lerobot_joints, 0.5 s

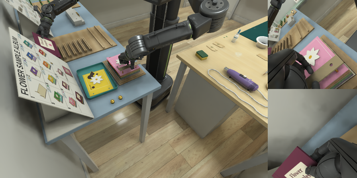R joints 52 40 -54 46 -52 41 -136, 693 -274 901, 31 95 -5, 70 -27 -66, 0, tips 12 36 104, 19 45 105, 4 45 105, -9 36 47, -18 35 43. L joints 73 58 -92 91 118 -63 -81, 468 231 868, 0 0 -100, 18 98 0, 9, tips 15 -23 91, 15 -53 92, 6 -37 54, -9 -35 49, -18 -34 44. Torso joints 725. Base. Camera 845 656 1368, -45 -46 -77, -72 69 1
{"right_j1.pos": 52.1, "right_j2.pos": 39.8, "right_j3.pos": -53.8, "right_j4.pos": 46.2, "right_j5.pos": -52.4, "right_j6.pos": 41.2, "right_j7.pos": -135.8, "right_grip.pos": 0, "right_thumb_x.pos": 12.0, "right_thumb_y.pos": 35.7, "right_thumb_z.pos": 103.9, "right_index_x.pos": 18.9, "right_index_y.pos": 45.3, "right_index_z.pos": 105.2, "right_middle_x.pos": 4.3, "right_middle_y.pos": 44.9, "right_middle_z.pos": 105.0, "right_ring_x.pos": -8.6, "right_ring_y.pos": 36.1, "right_ring_z.pos": 46.9, "right_little_x.pos": -18.2, "right_little_y.pos": 34.7, "right_little_z.pos": 42.5, "left_j1.pos": 73.2, "left_j2.pos": 58.2, "left_j3.pos": -91.9, "left_j4.pos": 90.8, "left_j5.pos": 118.5, "left_j6.pos": -63.2, "left_j7.pos": -80.9, "left_grip.pos": 12, "left_thumb_x.pos": 14.9, "left_thumb_y.pos": -23.4, "left_thumb_z.pos": 90.6, "left_index_x.pos": 14.9, "left_index_y.pos": -53.3, "left_index_z.pos": 92.2, "left_middle_x.pos": 5.6, "left_middle_y.pos": -37.4, "left_middle_z.pos": 54.3, "left_ring_x.pos": -8.7, "left_ring_y.pos": -34.8, "left_ring_z.pos": 48.8, "left_little_x.pos": -17.9, "left_little_y.pos": -34.2, "left_little_z.pos": 43.8, "t1.pos": 725.4, "forward.pos": 0.0, "left.pos": 0.0, "turn_left.pos": 0.0}

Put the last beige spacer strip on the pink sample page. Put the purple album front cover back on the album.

{"right_j1.pos": 52.1, "right_j2.pos": 39.8, "right_j3.pos": -53.7, "right_j4.pos": 46.2, "right_j5.pos": -52.3, "right_j6.pos": 41.2, "right_j7.pos": -135.8, "right_grip.pos": 0, "right_thumb_x.pos": 15.2, "right_thumb_y.pos": 67.8, "right_thumb_z.pos": 83.9, "right_index_x.pos": 15.7, "right_index_y.pos": 26.7, "right_index_z.pos": 95.4, "right_middle_x.pos": 4.2, "right_middle_y.pos": 29.7, "right_middle_z.pos": 96.6, "right_ring_x.pos": -8.9, "right_ring_y.pos": 35.5, "right_ring_z.pos": 46.6, "right_little_x.pos": -17.8, "right_little_y.pos": 34.7, "right_little_z.pos": 42.4, "left_j1.pos": 71.5, "left_j2.pos": 56.5, "left_j3.pos": -91.5, "left_j4.pos": 87.1, "left_j5.pos": 120.6, "left_j6.pos": -64.7, "left_j7.pos": -83.6, "left_grip.pos": 0, "left_thumb_x.pos": 15.2, "left_thumb_y.pos": -27.5, "left_thumb_z.pos": 88.5, "left_index_x.pos": 15.7, "left_index_y.pos": -47.9, "left_index_z.pos": 89.7, "left_middle_x.pos": 5.6, "left_middle_y.pos": -37.4, "left_middle_z.pos": 54.2, "left_ring_x.pos": -8.8, "left_ring_y.pos": -34.9, "left_ring_z.pos": 48.7, "left_little_x.pos": -17.6, "left_little_y.pos": -34.2, "left_little_z.pos": 43.7, "t1.pos": 725.4, "forward.pos": 0.1, "left.pos": 0.0, "turn_left.pos": 0.0}
